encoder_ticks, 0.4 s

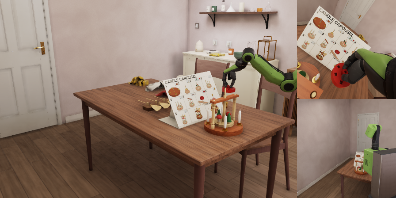R joints 35 25 95 -101 35, 593 -382 222, 0 0 -100, 71 -70 0, 14, tips 15 31 124, 24 60 126, 6 59 125, -10 43 56. Torso joints 698. Base. Camera 947 1341 672, 8 -95 -30, -100 -7 -2
2449,2337,3125,899,2449,14,15,31,124,24,60,126,6,59,125,-10,43,56,698,0,0,2048

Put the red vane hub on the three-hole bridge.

2551,2247,3138,837,2284,1,16,41,121,23,53,124,6,56,124,-10,42,56,698,0,0,2048
